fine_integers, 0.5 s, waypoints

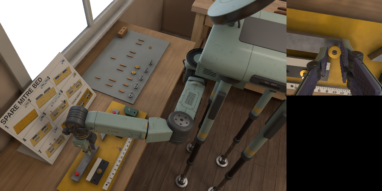R 539 498 77, 0 0 -100, 15 -99 0, 19. Base. Camera 160 802 1007, 24 -57 -79, -92 -40 1
53851,49765,7731,-31296,-2436,-58,1926,0,0,0

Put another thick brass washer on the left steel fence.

53870,49778,7079,-31293,-2440,-64,10,6,-1,0
